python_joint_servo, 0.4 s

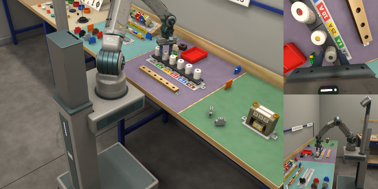R joints -42 41 -36 107 34 43 101, 543 121 76, 1 0 -100, -91 42 -1, 47. Torso joints 532. Base. Camera -571 -948 968, 52 59 -62, 77 -64 3
arm.servo_j([-0.724, 0.713, -0.635, 1.862, 0.593, 0.755, 1.766])
arm.gripper.move(0.047)
torso.move(0.532)
base.move(0.000, 0.000, 0.000)

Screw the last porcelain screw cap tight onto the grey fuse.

arm.servo_j([-0.736, 0.582, -0.643, 1.853, 0.453, 0.847, 1.606])
